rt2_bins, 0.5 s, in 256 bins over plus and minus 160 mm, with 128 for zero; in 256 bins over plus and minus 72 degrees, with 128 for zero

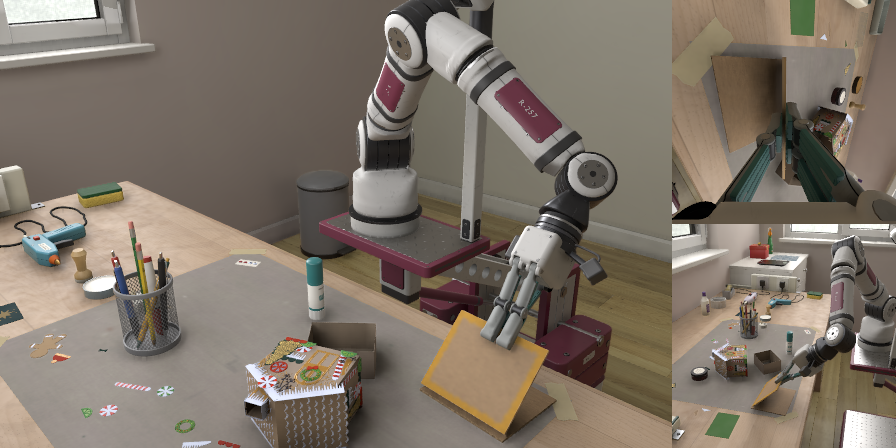R 617 537 89, 70 -1 -71, 71 -1 70, 2. Camera 1240 943 546, -59 -71 -37, -76 65 -4

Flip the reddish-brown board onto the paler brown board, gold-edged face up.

0 120 128 115 128 127 128 191
